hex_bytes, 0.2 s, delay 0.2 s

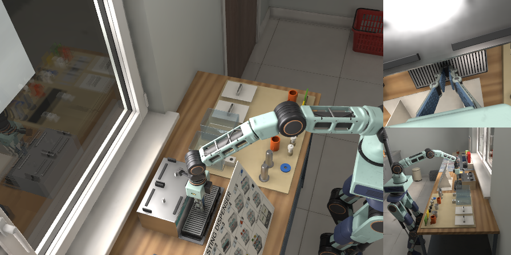R -92 1520 926, 0 100 0, 35 -1 94, 11. Base. Camera 1583, -6 75 66, 100 8 0

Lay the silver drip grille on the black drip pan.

80080C817800800800FFF800800800
